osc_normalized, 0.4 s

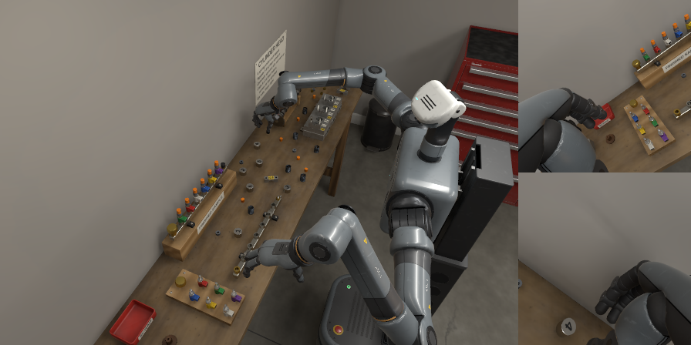R 674 -288 154, -1 -13 -99, 99 -16 1, 27, tips 17 25 123, 26 69 124, 6 69 124, -13 40 67. L 351 494 382, 0 0 -100, -100 0 0, 96, tips 17 13 122, 29 -106 123, 6 -107 125, -18 -107 121. Base. Camera 211 963 1194, 26 -66 -71, -93 -36 0

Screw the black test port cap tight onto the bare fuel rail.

[0.106, -0.398, -0.221, -0.043, -0.010, -0.062, 0.43, 0.000, 0.000, 0.000, 0.000, 0.000, 0.000, 0.000, 0.000, 0.000, 0.000, 0.000, 0.000, 0.000, 0.000, 0.000, 0.000, 0.000, 0.000, -1.00, 0.000, 0.000, 0.000, 0.000, 0.000, 0.000, 0.000, 0.000, 0.000, 0.000, 0.000, 0.000, 0.000, 0.000, 0.000]
